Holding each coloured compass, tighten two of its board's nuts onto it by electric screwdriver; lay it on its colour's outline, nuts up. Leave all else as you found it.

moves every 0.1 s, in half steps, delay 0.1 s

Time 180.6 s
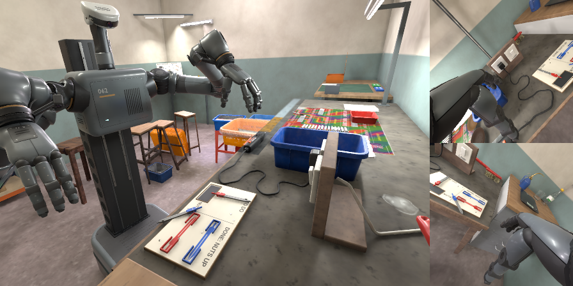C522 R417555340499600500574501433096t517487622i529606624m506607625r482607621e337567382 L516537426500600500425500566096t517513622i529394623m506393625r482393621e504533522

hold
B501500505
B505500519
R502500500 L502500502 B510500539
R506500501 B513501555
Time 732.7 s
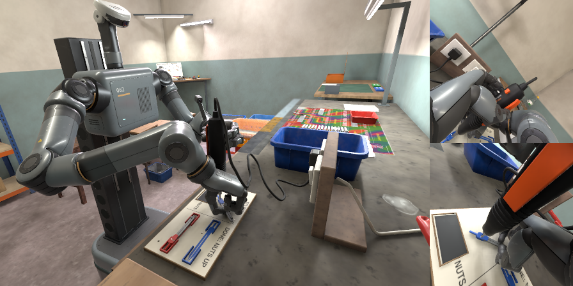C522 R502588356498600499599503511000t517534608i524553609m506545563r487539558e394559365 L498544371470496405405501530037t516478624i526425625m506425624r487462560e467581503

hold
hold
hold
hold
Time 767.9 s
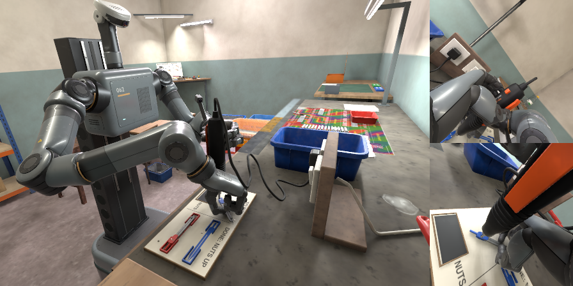C522 R502588356498600499599503511000t517534608i524553609m506545563r487539558e394559365 L498544371470497405405501530037t517478624i526425625m506425624r487462560e467580503

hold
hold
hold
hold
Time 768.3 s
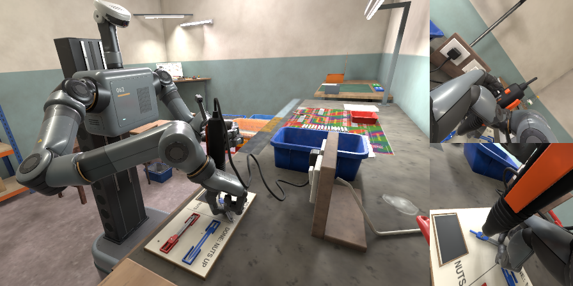C522 R502588356498600499599503511000t517534608i524553609m506545563r487539558e394559365 L498544371470497405405501530037t517478624i526425625m506425624r487462560e467580503

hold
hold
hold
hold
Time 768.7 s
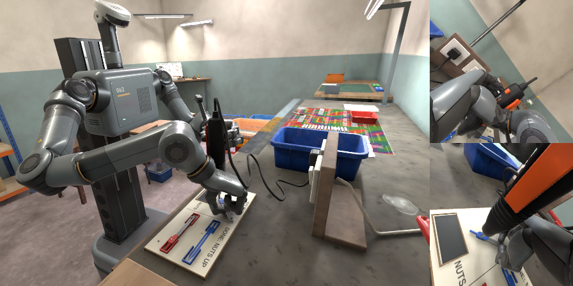C522 R502588356498600499599503511000t517534608i524553609m506545563r487539558e394559365 L498544371470497405405501530037t517478624i526425625m506425624r487462560e467580503

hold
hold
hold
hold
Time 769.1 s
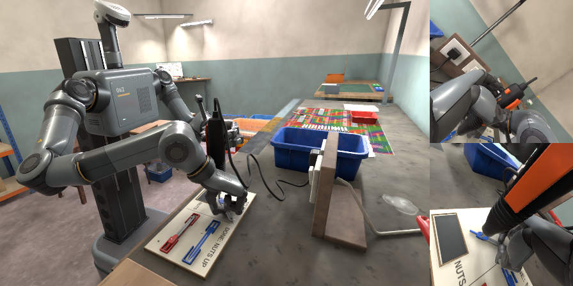C522 R502588356498600499599503511000t517534608i524553609m506545563r487539558e394559365 L498544371470497405405501530037t517478624i526425625m506425624r487462560e467580503

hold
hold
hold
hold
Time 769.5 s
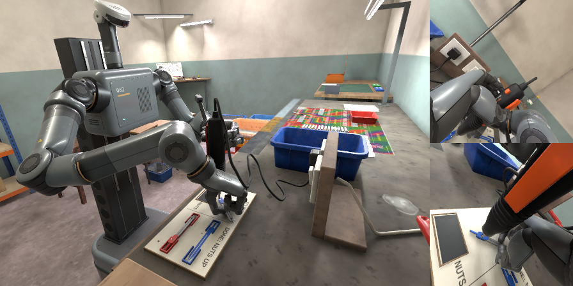C522 R502588356498600499599503511000t517534608i524553609m506545563r487539558e394559365 L498544371470497405405501530037t517478624i526425625m506425624r487462560e467580503

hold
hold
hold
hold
